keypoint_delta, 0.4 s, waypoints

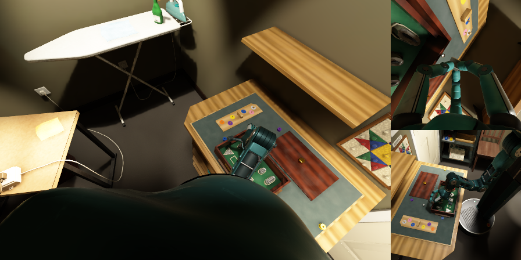R 278 644 377, 42 57 71, 44 -81 39, 8, tips 0 -13 151, 11 6 151, -10 6 151. Base. Camera 765, 0 86 52, 100 0 0

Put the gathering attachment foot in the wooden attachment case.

R479492474483506499492531478t500503498i495497497m506497497 B500500500
